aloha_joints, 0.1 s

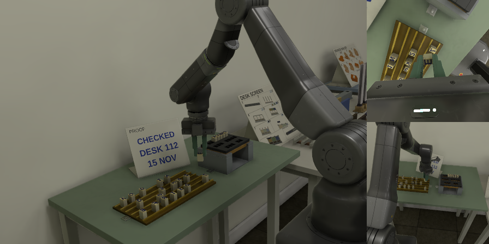R joints 6 49 79 0 52 52, 597 -124 116, 0 0 -100, -85 -53 0, 19. Torso joints 504. Base. Camera -202 784 609, 66 -69 -30, -73 -68 -6
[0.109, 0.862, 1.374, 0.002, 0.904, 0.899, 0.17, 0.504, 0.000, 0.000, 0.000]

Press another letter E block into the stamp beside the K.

[0.161, 0.873, 1.288, 0.001, 0.981, 0.403, 0.00, 0.504, 0.000, 0.000, 0.000]
